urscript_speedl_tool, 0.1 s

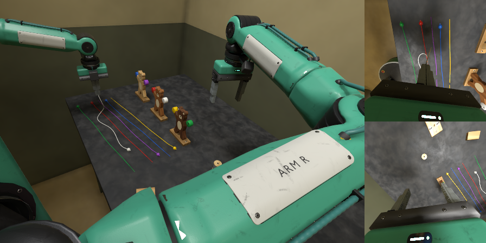R 176 321 561, 1 100 0, -97 1 -26, 83. L -332 469 773, 4 100 1, 90 -4 43, 0. Camera 596, 6 61 79, 100 -10 0

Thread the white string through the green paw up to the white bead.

speedl(in_tool([0.052, -0.056, 0.020, 0.02, 0.03, -0.95]), a=5) # right
rq_move(76) # right
speedl(in_tool([-0.204, 0.127, -0.056, -0.05, -0.05, 0.60]), a=5) # left
rq_move(254) # left
